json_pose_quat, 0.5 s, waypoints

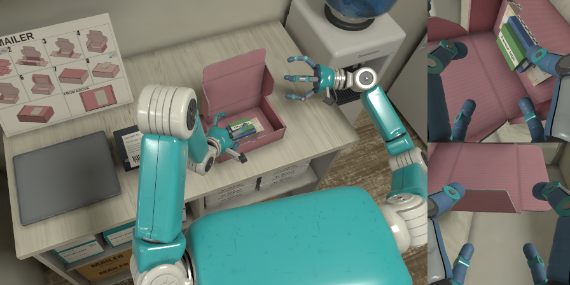R 546 -193 1042, 28 96 -6, 70 -16 69, 92, tips 0 -53 123, 53 0 123, 0 53 123, -53 0 123. L 445 14 965, 63 -59 -51, -74 -26 -61, 82, tips 0 46 123, 50 0 123, 0 -50 124, -44 0 123. Base. Camera -142 220 1901, 51 -13 -85, -22 -98 2
{"right": {"position": [0.546, -0.193, 1.042], "rotation": [0.175, -0.380, -0.623, -0.661], "gripper": 0.092, "thumb": [0.000, -0.053, 0.123], "index": [0.053, 0.000, 0.123], "middle": [0.000, 0.053, 0.123], "ring": [-0.053, 0.000, 0.123]}, "left": {"position": [0.445, 0.014, 0.965], "rotation": [0.010, -0.621, 0.608, -0.496], "gripper": 0.082, "thumb": [0.000, 0.046, 0.123], "index": [0.050, 0.000, 0.123], "middle": [0.000, -0.050, 0.124], "ring": [-0.044, 0.000, 0.123]}, "base": [0.000, 0.000, 0.000]}

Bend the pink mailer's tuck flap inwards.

{"right": {"position": [0.502, -0.104, 1.132], "rotation": [0.139, -0.520, -0.658, -0.526], "index": [0.052, 0.000, 0.123], "middle": [0.000, 0.052, 0.123], "ring": [-0.054, 0.000, 0.123]}, "left": {"position": [0.444, 0.014, 0.962], "rotation": [0.006, -0.621, 0.608, -0.495], "gripper": 0.089, "thumb": [0.000, 0.052, 0.123], "index": [0.051, 0.000, 0.123], "middle": [0.000, -0.051, 0.124], "ring": [-0.051, 0.000, 0.123]}}
